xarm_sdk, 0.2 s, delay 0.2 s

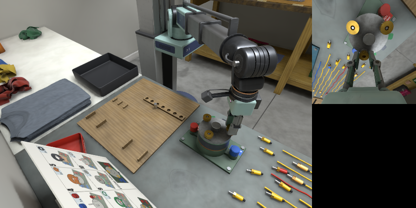R 662 -560 127, 0 0 -100, -61 79 0, 26. Camera 762 -977 581, -53 51 -68, 73 68 -6
arm.set_servo_cartesian([662.2, -559.8, 127.0, 179.9, -0.2, -142.3])
arm.set_gripper_position(230)

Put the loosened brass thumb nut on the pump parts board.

arm.set_servo_cartesian([654.7, -560.9, 157.9, 179.9, -0.2, -145.6])
arm.set_gripper_position(159)
